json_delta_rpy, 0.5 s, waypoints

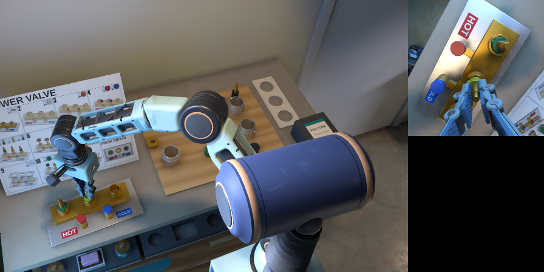R 433 414 91, 1 0 -100, 69 73 1, 12. Base. Camera -262 390 1193, 55 -27 -79, -39 -92 5

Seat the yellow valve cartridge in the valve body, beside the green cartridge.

{"arm": {"position": {"x": -0.1, "y": -0.1, "z": -23.1}, "grip": 0.00}, "base": {"forward": -0.1, "left": -0.1, "turn_left": 0.0}}
